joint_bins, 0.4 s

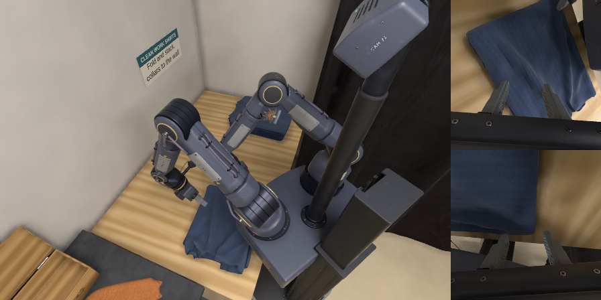R joints -47 68 -1 94 -2 61 11, 244 83 78, -45 -24 -86, 64 -76 -12, 52. L joints 5 35 -30 113 12 56 -122, 301 288 111, -34 -40 -85, -93 -2 38, 52. Torso joints 580. Base. Camera -207 459 980, 58 -35 -74, -56 -83 -5

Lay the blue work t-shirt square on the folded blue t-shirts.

128 128 128 128 128 128 128 121 130 142 149 117 126 138 104 119 128 128 128 128
